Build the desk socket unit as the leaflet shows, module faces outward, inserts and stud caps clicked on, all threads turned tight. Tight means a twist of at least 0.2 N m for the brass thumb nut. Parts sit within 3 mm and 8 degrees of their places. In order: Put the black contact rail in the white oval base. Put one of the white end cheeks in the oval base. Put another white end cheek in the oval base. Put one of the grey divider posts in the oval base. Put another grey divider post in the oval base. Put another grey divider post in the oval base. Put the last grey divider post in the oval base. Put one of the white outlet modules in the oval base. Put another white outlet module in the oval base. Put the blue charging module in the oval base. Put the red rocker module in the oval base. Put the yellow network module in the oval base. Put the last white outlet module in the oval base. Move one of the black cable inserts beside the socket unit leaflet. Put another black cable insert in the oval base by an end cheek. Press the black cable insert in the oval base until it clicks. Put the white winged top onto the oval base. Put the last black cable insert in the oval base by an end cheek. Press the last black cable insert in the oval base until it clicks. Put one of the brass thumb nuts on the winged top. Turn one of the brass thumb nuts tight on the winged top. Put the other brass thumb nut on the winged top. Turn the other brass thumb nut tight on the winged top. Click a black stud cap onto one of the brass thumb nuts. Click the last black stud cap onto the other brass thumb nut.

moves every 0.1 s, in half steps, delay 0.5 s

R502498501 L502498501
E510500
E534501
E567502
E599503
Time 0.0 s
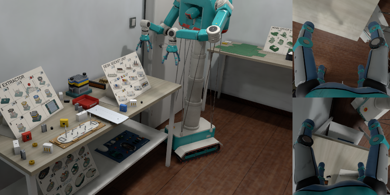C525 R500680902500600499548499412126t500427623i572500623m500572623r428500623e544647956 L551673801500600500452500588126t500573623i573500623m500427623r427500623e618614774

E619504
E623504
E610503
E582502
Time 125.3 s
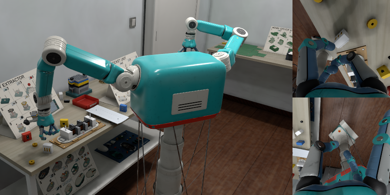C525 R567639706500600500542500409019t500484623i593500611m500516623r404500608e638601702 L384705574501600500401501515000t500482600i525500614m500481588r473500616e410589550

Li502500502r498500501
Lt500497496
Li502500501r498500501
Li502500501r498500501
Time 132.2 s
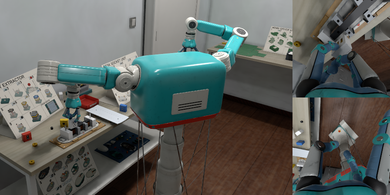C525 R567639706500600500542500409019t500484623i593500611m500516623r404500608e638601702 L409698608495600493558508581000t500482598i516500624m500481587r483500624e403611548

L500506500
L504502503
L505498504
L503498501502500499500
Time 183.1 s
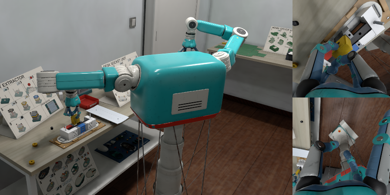C525 R567639706500600500542500409019t500484623i593500611m500516623r404500608e638601702 L407701624504600508558491581000t500482598i517500624m500481587r484500624e400623551

L499498503
hold
L500500500
L502504499
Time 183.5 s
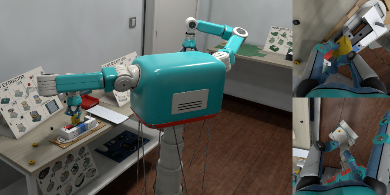C525 R567639706500600500542500409019t500484623i593500611m500516623r404500608e638601702 L408702625500600502558498582000t500482598i517500624m500481587r484500624e399628554

L502508499
L501506497
hold
hold
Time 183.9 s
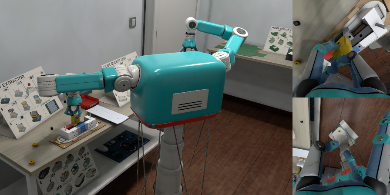C525 R567639706500600500542500409019t500484623i593500611m500516623r404500608e638601702 L408702625500600502558498582000t500482598i517500624m500481587r484500624e399629555

hold
L502516499498500501500
L502534499
L502532499498500501500
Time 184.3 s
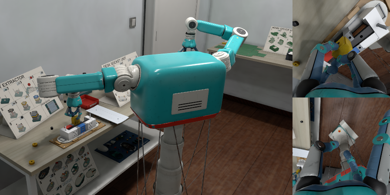C525 R567639706500600500542500409019t500484623i593500611m500516623r404500608e638601702 L408703625500600502558498582000t500482598i517500624m500481587r484500624e399630555

L502522499
L502510499
hold
hold
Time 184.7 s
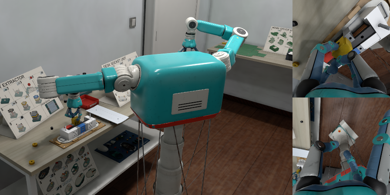C525 R567639706500600500542500409019t500484623i593500611m500516623r404500608e638601702 L408706625500600501558499582000t500482598i517500624m500481587r484500624e399631555

hold
Lt500496493i503500500r496500500
hold
Lt500496492i504500500
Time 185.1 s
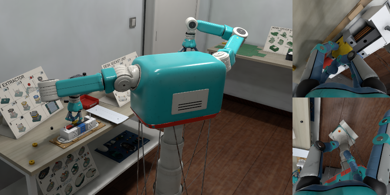C525 R567639706500600500542500409019t500484623i593500611m500516623r404500608e638601702 L408711625499600501558500582000t500482598i517500624m500481587r484500624e399635556

Lt500496491i504500499r496500500
Li504500500
hold
Lr498500499
Li501500500
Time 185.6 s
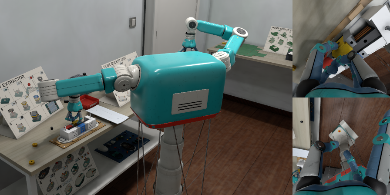C525 R567639706500600500542500409019t500484623i593500611m500516623r404500608e638601702 L408711625499600501558500582000t500482599i518500624m500481587r481500624e399635556

hold
hold
L500488500
L500476500
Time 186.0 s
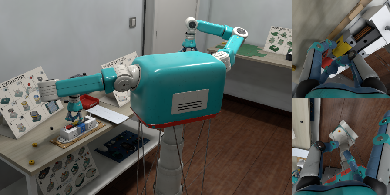C525 R567639706500600500542500409019t500484623i593500611m500516623r404500608e638601702 L408711625499600501558500582000t500482599i522500623m500481587r478500624e399635556

L500464500
L502456499
L502452499
L500454500
L499470498
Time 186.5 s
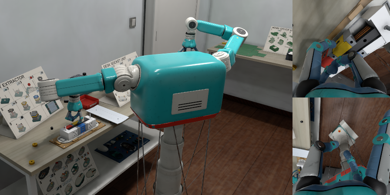C525 R567639706500600500542500409019t500484623i593500611m500516623r404500608e638601702 L408709625499600501558500582000t500482599i523500624m500481587r477500623e399635556

hold
hold
hold
L490476485500492500500
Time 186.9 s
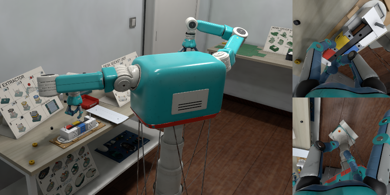C525 R567639706500600500542500409019t500484623i593500611m500516623r404500608e638601702 L408700625499600501558500582000t500483598i523500624m500481587r477500623e399629555

L478450471503482501500
L469430458504474503500
L465418451505470504500
L459408447505466504500e569320493
L457404444505464504500e586340495
